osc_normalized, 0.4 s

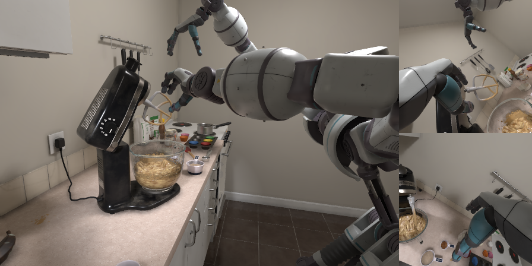R 762 -144 1505, 0 0 -100, 100 0 0, 119, tips 21 -14 152, 30 130 154, 6 130 155. L 709 206 1323, 65 -42 -64, -38 55 -74, 54, tips 21 -21 153, 30 -95 155, 6 -95 154. Camera 431 1025 1416, 20 -95 -24, -98 -22 3

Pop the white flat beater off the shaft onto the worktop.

[0.000, 0.001, 0.000, 0.000, 0.000, 0.000, -1.00, 0.000, 0.000, 0.000, 0.000, 0.000, 0.000, 0.000, 0.000, 0.000, 0.037, -0.032, -0.030, -0.230, -0.336, -0.064, 0.09, 0.000, 0.000, 0.000, 0.000, 0.000, 0.000, 0.000, 0.000, 0.000]
